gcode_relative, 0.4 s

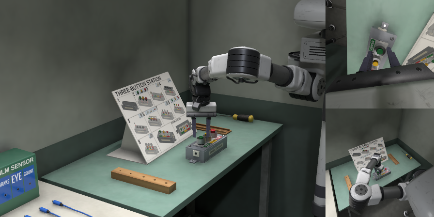R 596 103 95, 0 -1 -100, 87 50 -1, 40. Camera -208 1552 675, 54 -80 -28, -83 -56 -1

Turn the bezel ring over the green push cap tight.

G91 G1 X0.2 Y-0.2 Z-11.7 A0.7 B0.3 C3.0 S23.8
